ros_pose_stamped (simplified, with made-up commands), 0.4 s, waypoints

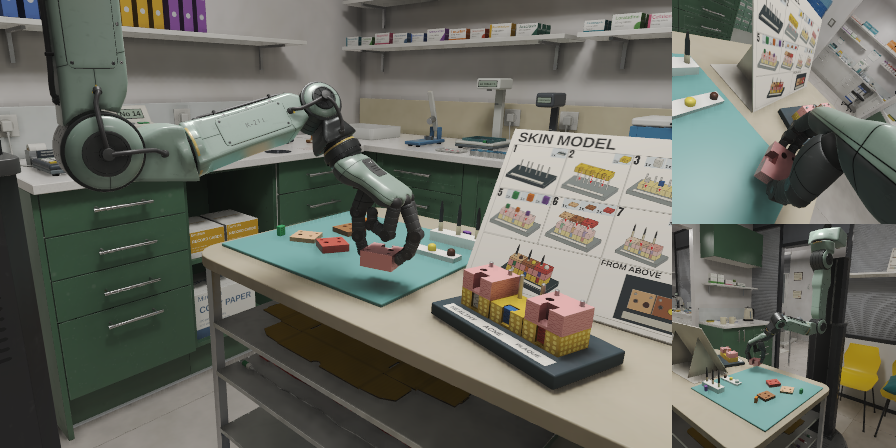R 446 -186 73, -1 1 -100, 24 -97 -1, 53, tips 20 20 148, 30 91 150, 8 91 150, -13 50 71. Base. Camera -218 -681 347, 71 65 -27, 67 -74 1
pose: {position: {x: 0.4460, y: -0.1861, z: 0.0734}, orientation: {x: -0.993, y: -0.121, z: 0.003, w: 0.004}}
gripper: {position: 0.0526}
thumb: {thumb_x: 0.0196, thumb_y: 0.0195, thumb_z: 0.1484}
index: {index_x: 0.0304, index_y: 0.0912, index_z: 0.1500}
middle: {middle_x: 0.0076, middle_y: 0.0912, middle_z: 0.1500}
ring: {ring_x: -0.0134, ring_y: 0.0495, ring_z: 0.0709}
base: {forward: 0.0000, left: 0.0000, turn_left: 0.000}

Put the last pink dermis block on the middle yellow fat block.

pose: {position: {x: 0.4460, y: -0.1872, z: 0.0780}, orientation: {x: -0.965, y: -0.263, z: -0.001, w: 0.001}}
gripper: {position: 0.0380}
thumb: {thumb_x: 0.0208, thumb_y: 0.0388, thumb_z: 0.1453}
index: {index_x: 0.0296, index_y: 0.0811, index_z: 0.1487}
middle: {middle_x: 0.0073, middle_y: 0.0812, middle_z: 0.1477}
ring: {ring_x: -0.0134, ring_y: 0.0508, ring_z: 0.0674}
